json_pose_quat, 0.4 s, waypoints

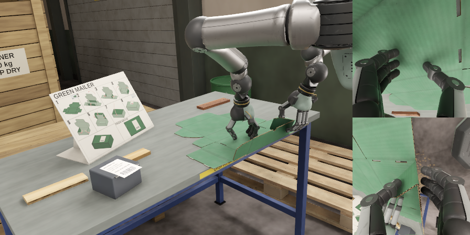R 405 -112 57, 39 15 -91, -92 10 -38, 36, tips 0 -28 145, 23 27 147, 0 26 147, -23 26 147. L 520 24 24, 14 -19 -97, 52 85 -9, 44, tips 0 32 144, 23 -31 147, 0 -30 147, -23 -30 146. Base. Camera -277 969 541, 75 -58 -33, -63 -77 -8
{"right": {"position": [0.405, -0.112, 0.057], "rotation": [0.197, -0.666, 0.715, -0.079], "gripper": 0.036, "thumb": [0.000, -0.028, 0.145], "index": [0.023, 0.027, 0.147], "middle": [0.000, 0.026, 0.147], "ring": [-0.023, 0.026, 0.147]}, "left": {"position": [0.520, 0.024, 0.024], "rotation": [0.095, 0.267, 0.956, -0.071], "gripper": 0.044, "thumb": [0.000, 0.032, 0.144], "index": [0.023, -0.031, 0.147], "middle": [0.000, -0.030, 0.147], "ring": [-0.023, -0.030, 0.146]}, "base": [0.000, 0.000, 0.000]}

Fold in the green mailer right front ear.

{"right": {"position": [0.401, -0.094, 0.054], "rotation": [0.195, -0.666, 0.715, -0.079], "gripper": 0.011, "thumb": [0.000, -0.012, 0.140], "index": [0.023, 0.018, 0.144], "middle": [0.000, 0.017, 0.144], "ring": [-0.023, 0.017, 0.144]}, "left": {"position": [0.519, 0.024, 0.013], "rotation": [0.091, 0.268, 0.956, -0.079], "gripper": 0.052, "thumb": [0.000, 0.039, 0.146], "middle": [0.000, -0.030, 0.146]}}
